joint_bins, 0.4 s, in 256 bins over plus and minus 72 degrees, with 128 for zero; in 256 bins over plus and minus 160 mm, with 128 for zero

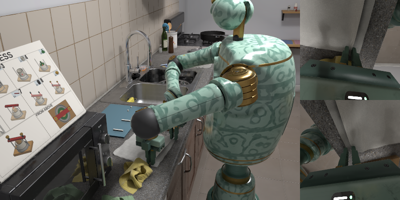R joints 75 27 -107 122 90 -94 57, 290 -75 17, 0 1 -100, 95 -32 0, 12. L joints 82 35 -111 114 93 -83 0, 360 136 16, 1 0 -100, -95 31 -1, 10. Torso joints 430. Base. Camera 128 1126 726, 20 -90 -39, -98 -21 -4

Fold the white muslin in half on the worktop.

128 127 127 129 128 127 131 53 128 129 128 130 127 128 129 54 128 128 128 128
